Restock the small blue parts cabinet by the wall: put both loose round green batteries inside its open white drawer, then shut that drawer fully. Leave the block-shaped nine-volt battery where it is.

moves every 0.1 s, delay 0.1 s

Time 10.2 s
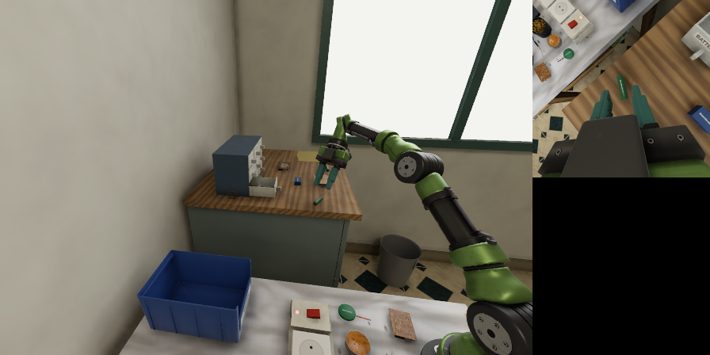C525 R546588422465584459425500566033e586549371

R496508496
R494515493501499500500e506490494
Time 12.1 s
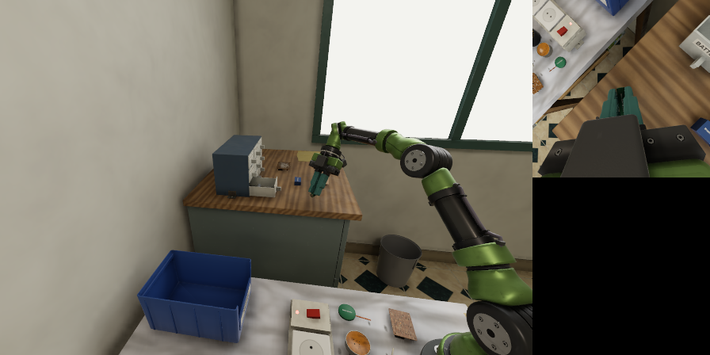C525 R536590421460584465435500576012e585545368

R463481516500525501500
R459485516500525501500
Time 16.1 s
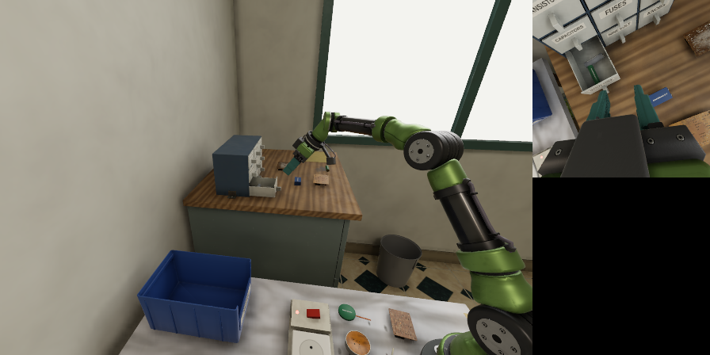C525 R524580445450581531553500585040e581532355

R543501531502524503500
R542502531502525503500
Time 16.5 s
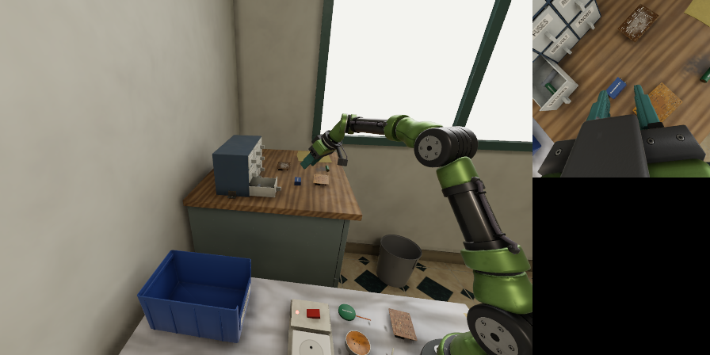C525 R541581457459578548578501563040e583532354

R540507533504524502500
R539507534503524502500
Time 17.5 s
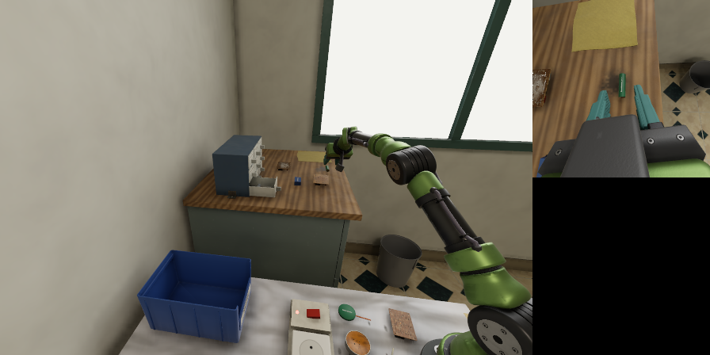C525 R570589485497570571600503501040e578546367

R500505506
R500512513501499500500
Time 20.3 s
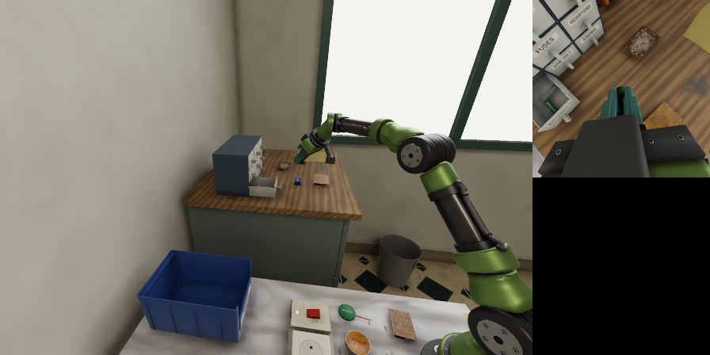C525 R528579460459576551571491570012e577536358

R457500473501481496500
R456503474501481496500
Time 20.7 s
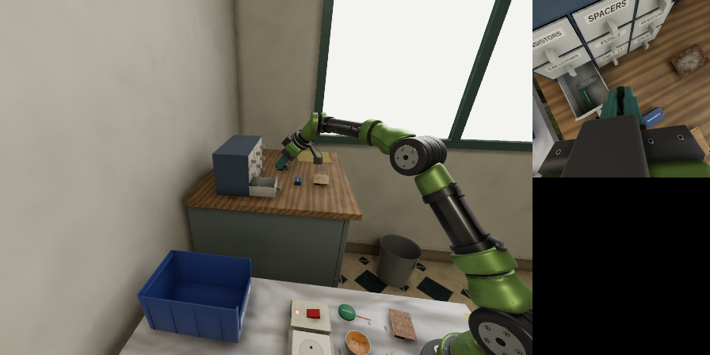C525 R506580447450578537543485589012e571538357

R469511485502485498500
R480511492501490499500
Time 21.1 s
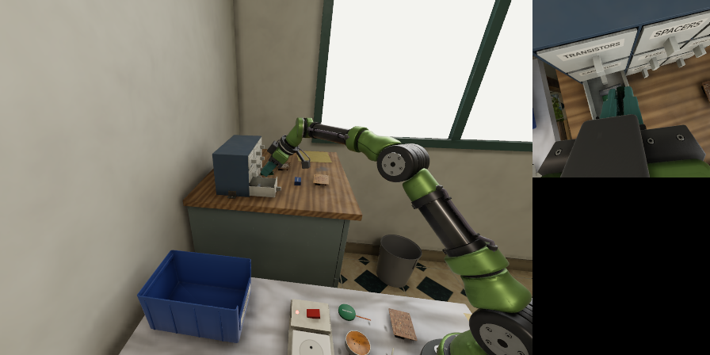C525 R496584443447579530528483594012e568541359

hold
hold
R500507501499500501500
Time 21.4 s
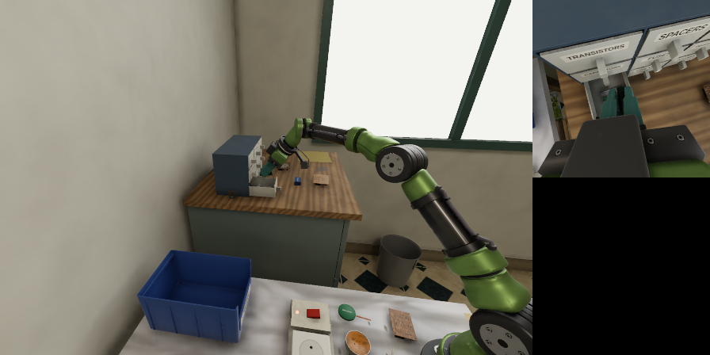C525 R496584443447579531528482594012e568542359

R499514501498499502500
R500519501
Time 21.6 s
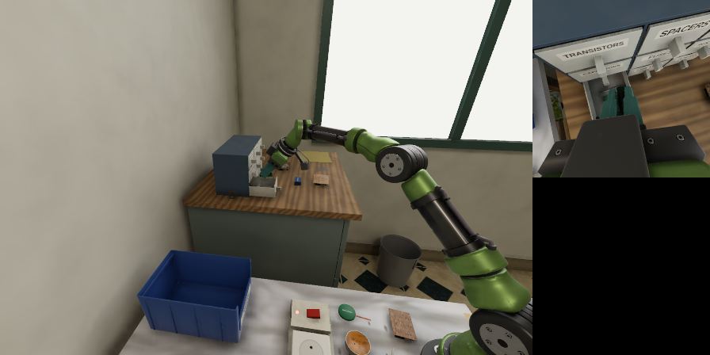C525 R496586443446579530528483595012e568542359

R502521500
R502519500
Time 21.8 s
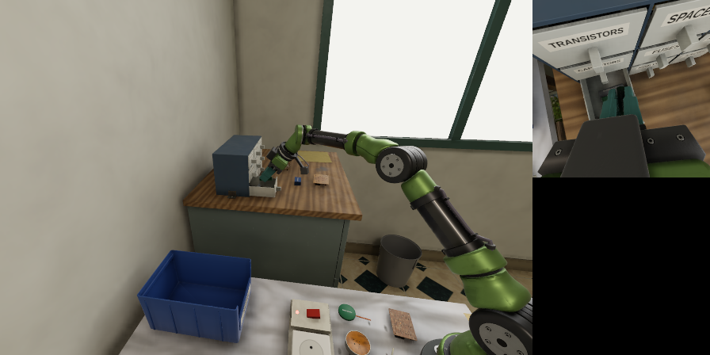C525 R496591443445579529527484595012e569543361

R501514500
R501510500
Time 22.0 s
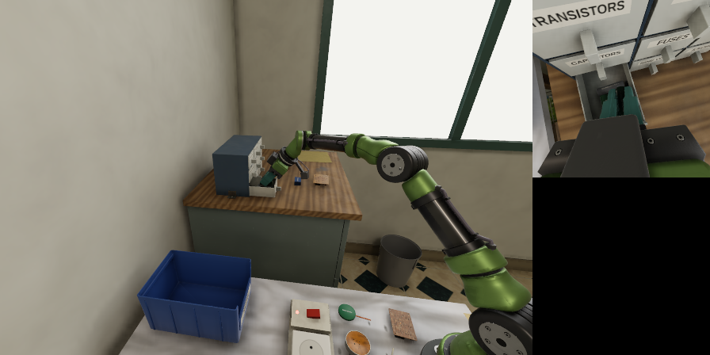C525 R496594443445578529527484595012e569543361

R501507500500500500510
R500504500500500500506
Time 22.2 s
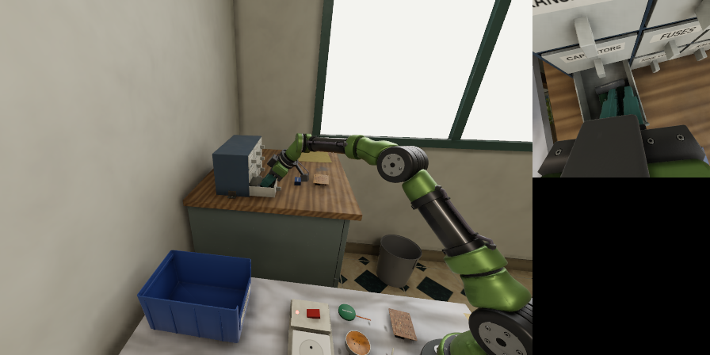C525 R496596443445578529527484595012e569543361

R500501500
hold
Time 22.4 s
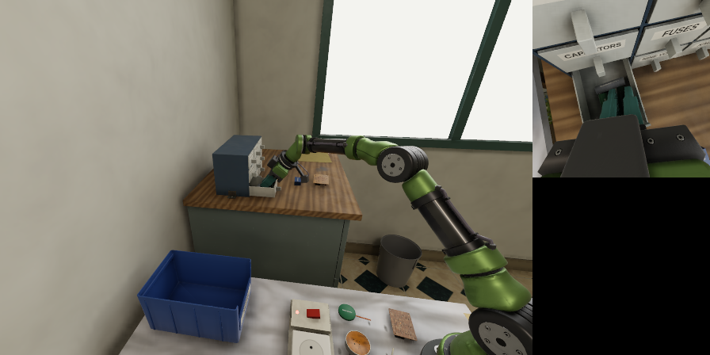C525 R496596443445578529527484595012e570543361

hold
hold
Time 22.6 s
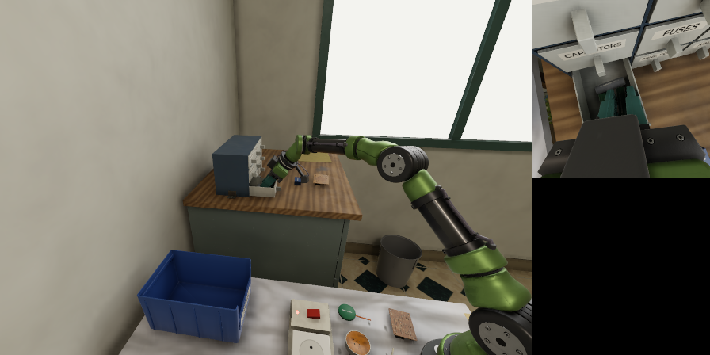C525 R496597443445578529527484595018e570543361

hold
hold
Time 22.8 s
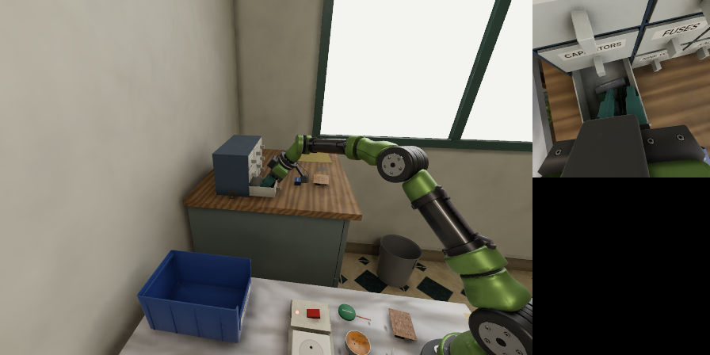C525 R496597443445578529527484595018e570543361

hold
R505493498
R511485495
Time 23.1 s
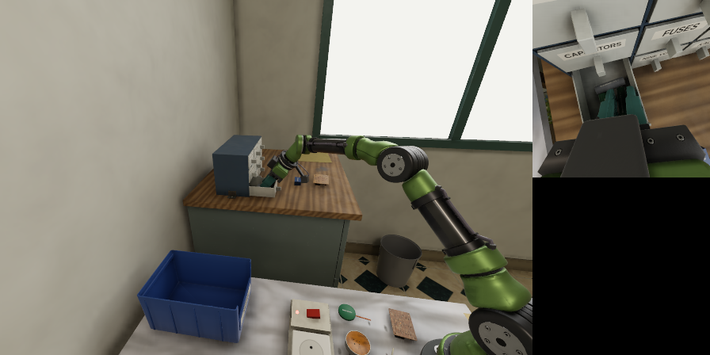C525 R497596443445579529527484595018e570542360

R515478492
R518475490500499500508e510481486
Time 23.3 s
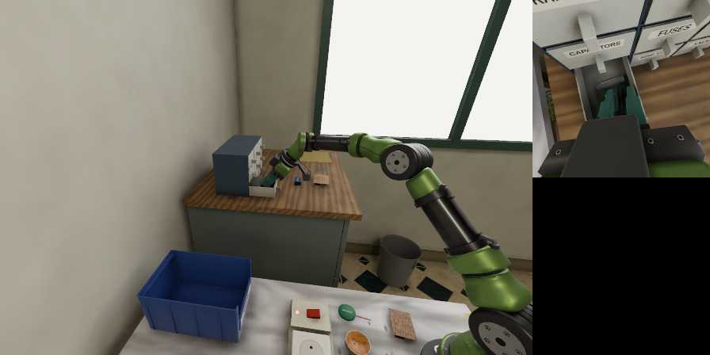C525 R499593442445578529527484595018e571540359

R523479489497497502500
R526489489495495504500
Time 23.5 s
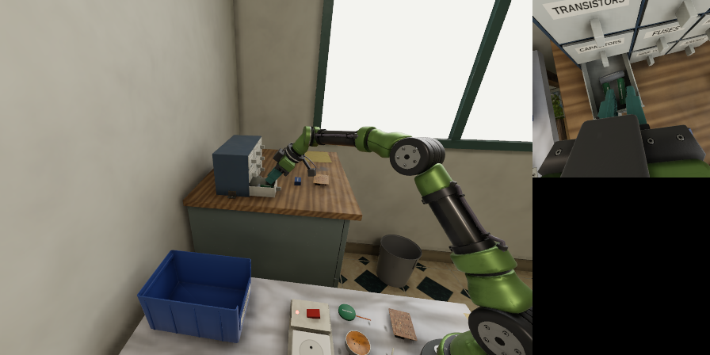C525 R503588440445578529527484595018e574536356

R523506491494494505500
R518521494493494505500
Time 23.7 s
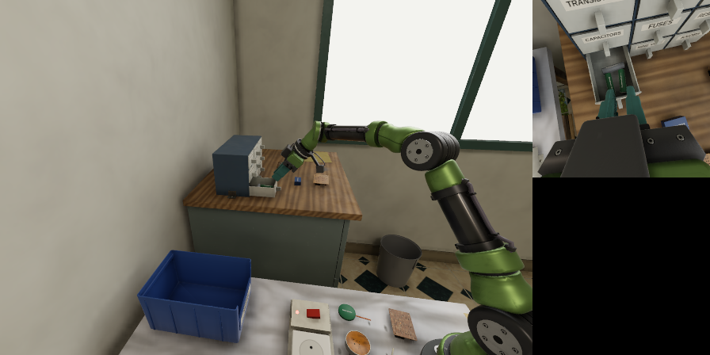C525 R509585437442578524524488596018e579533355

R509526497493494505500
R500523500495495504500
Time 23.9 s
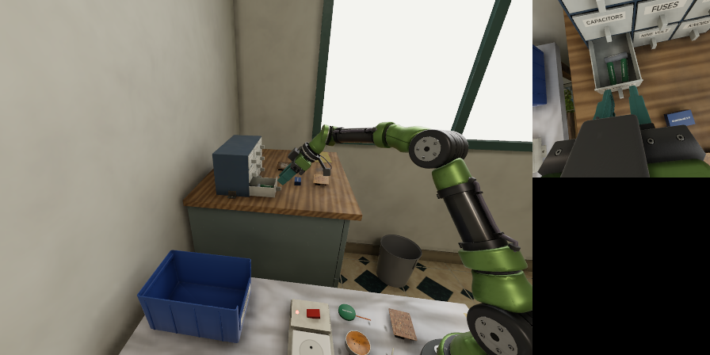C525 R513589436438576517520494598026e582534357

R498513501497498502500
hold
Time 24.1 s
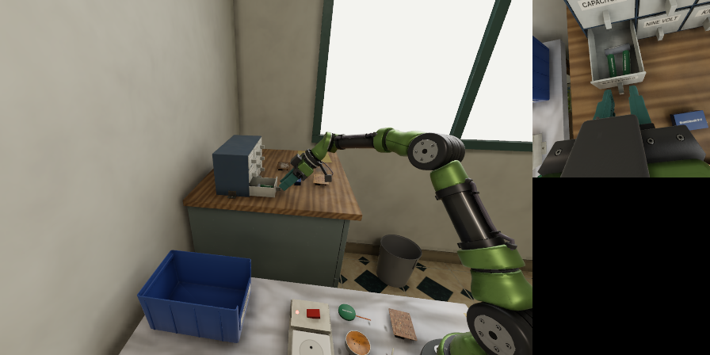C525 R513595436435575512516499599026e584537360

R500500500
hold
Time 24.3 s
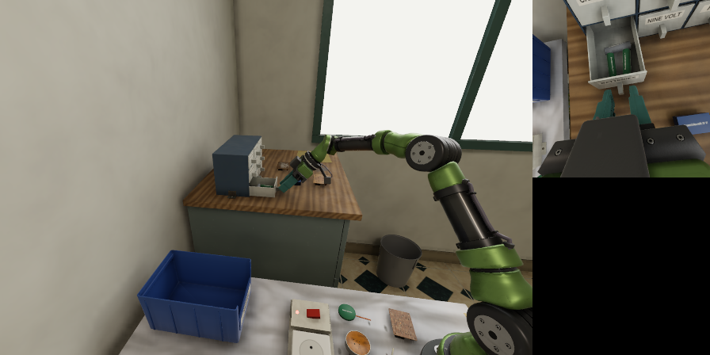C525 R513596436434574511516500599026e584537361

R499500500
R495500500
R491500501
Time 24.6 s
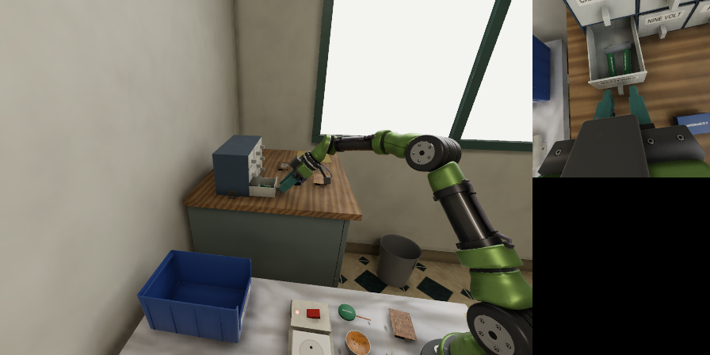C525 R512595436434574511516500599026e584537361

R488500502
R486500502
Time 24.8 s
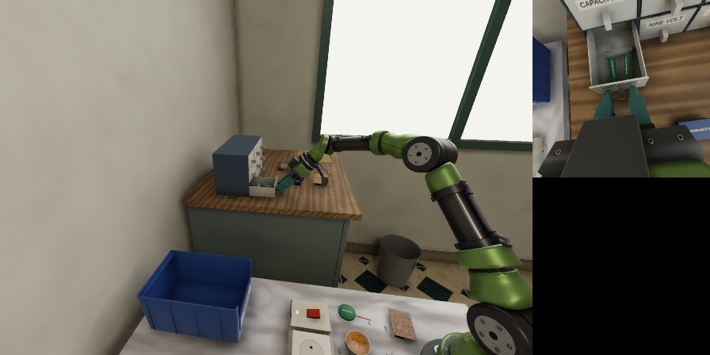C525 R509595436434575511516500599027e582539362

R480500503
R474500504
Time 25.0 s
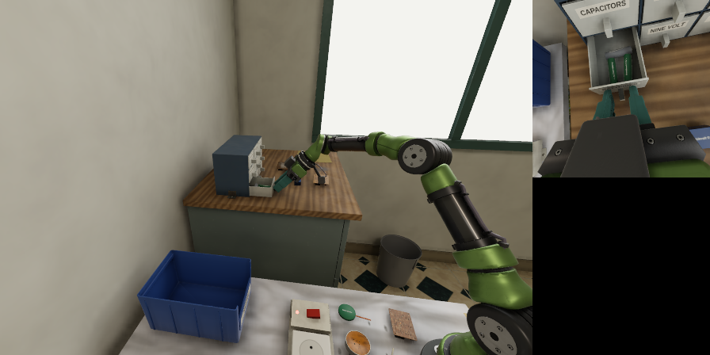C525 R507595436434575511516500599026e581539362

R470500505
R468500505
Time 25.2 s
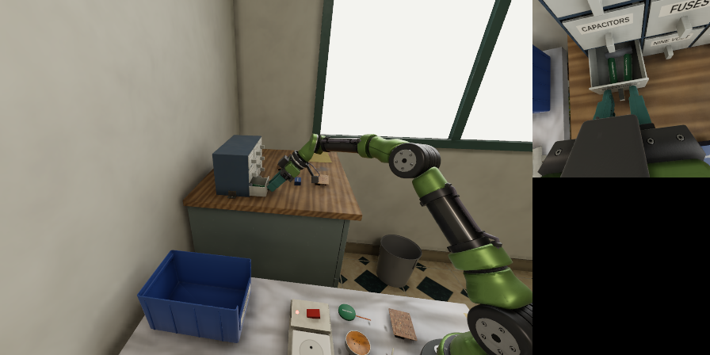C525 R501595437434575510516500599027e577542363

R471500505
R476500504
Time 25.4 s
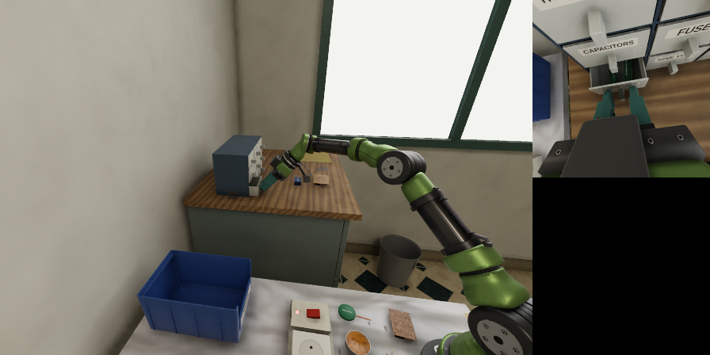C525 R494595438434575510516500599026e572547365

R483500503
R489500502
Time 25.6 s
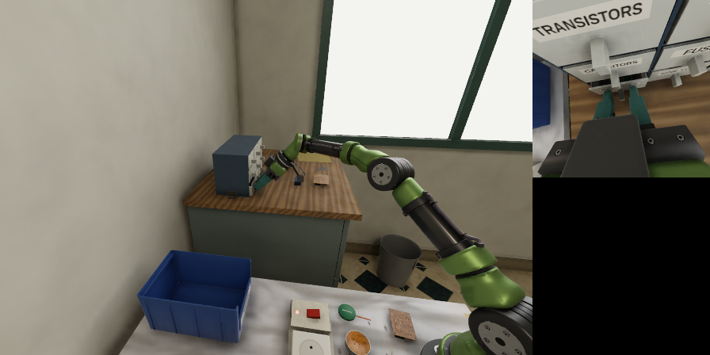C525 R489595439434575510516500599027e567552367

R494500501
hold
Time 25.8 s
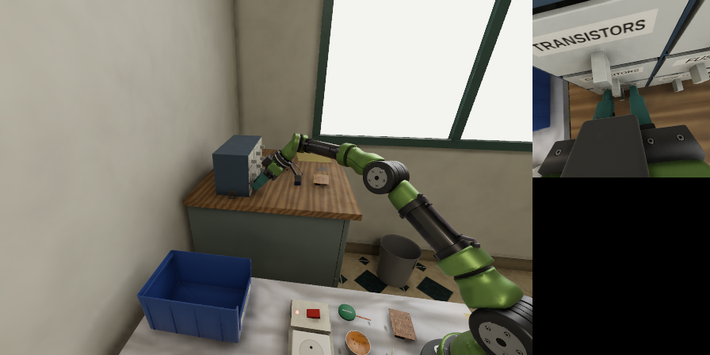C525 R488595439435575510516500599027e566553367

hold
R503499499
R512497498501500501533
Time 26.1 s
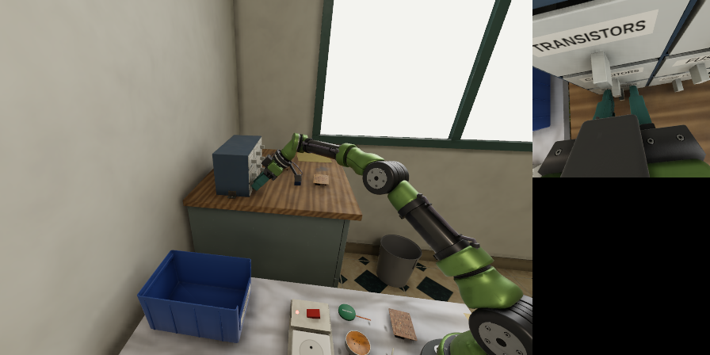C525 R488595439435575510515500599026e567553367

R525490498
R531481496500500500500
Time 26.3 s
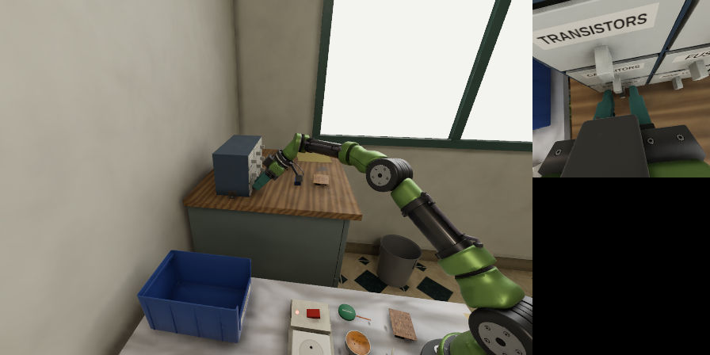C525 R492594439434574511515500599027e571548366

R533476495
R530475495
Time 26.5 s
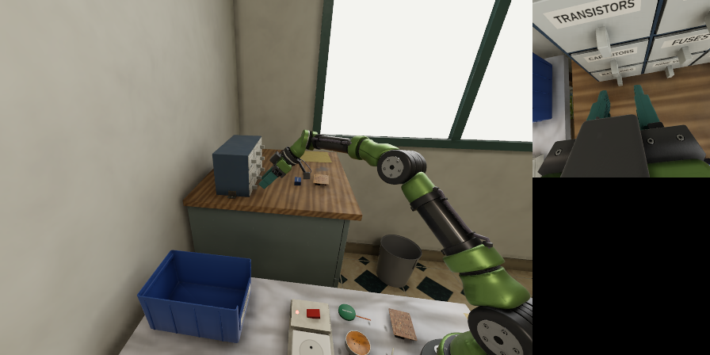C525 R499590438434574511516499599055e576542363

R523480496
R516487498
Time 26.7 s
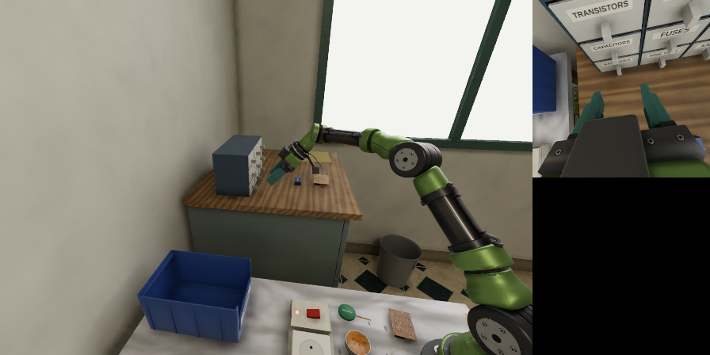C525 R504585437434574511516499599060e578540362

R508494499
hold
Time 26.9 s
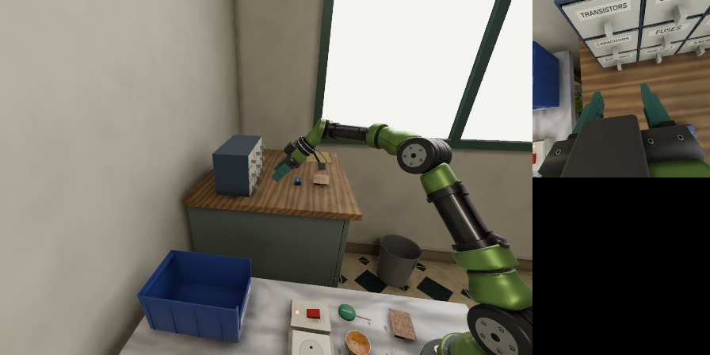C525 R507582436434574511516500599060e580538360

R500500499
hold
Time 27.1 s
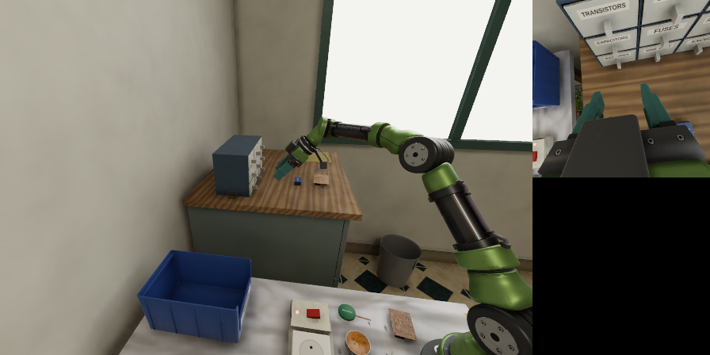C525 R508582436434574511515500599060e580538360

R500500500
hold
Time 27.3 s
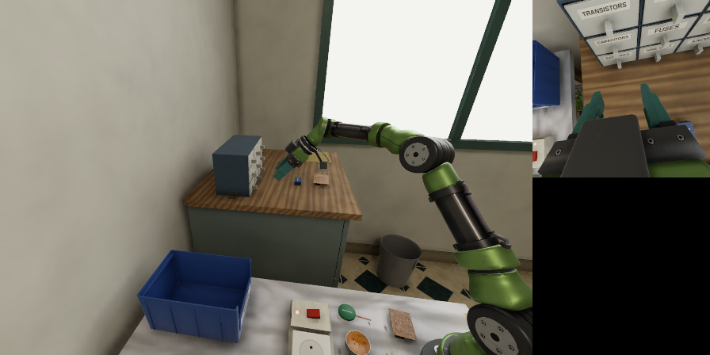C525 R508582436434575511515500599060e580538360

hold
hold
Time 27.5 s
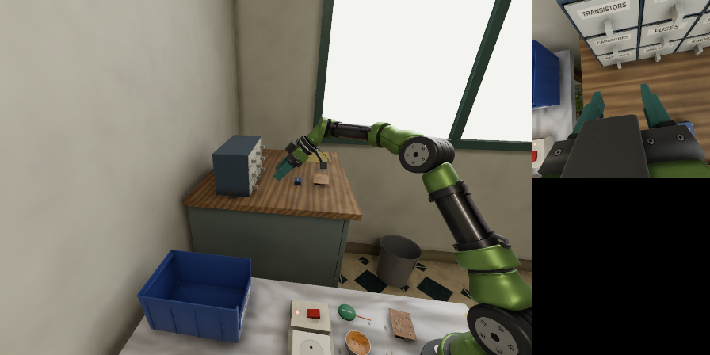C525 R508582436434575511515500599060e580538360

hold
hold
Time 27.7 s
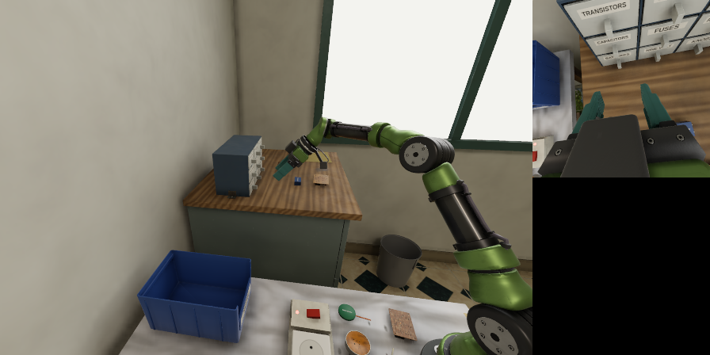C525 R508582436434575511515500599060e580538360

hold
hold
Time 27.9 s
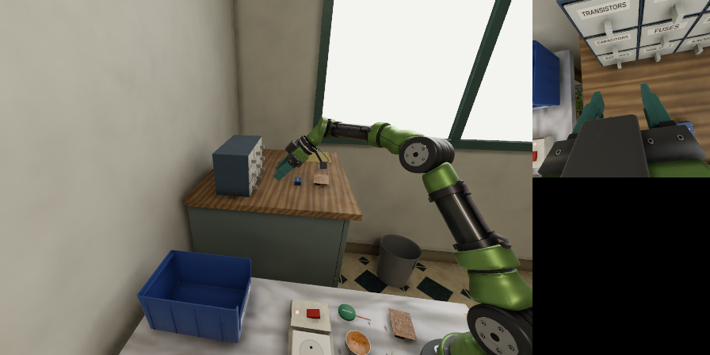C525 R508582436434575511515500599060e580538360

done
